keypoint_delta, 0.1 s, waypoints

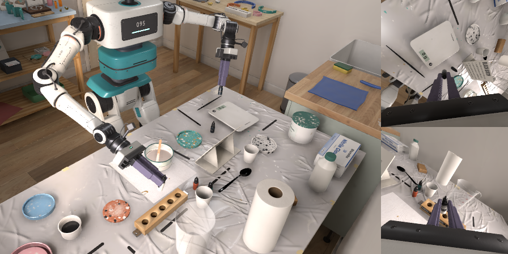R -41 791 741, 81 38 -45, -34 -33 -88, 19. L 206 717 1325, -7 90 -42, 37 -37 -85, 14. Base. Camera 903, 5 60 80, 100 -8 0

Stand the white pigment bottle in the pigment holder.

R499515477503484491501496501 L500500500497502503501499495 B500500500
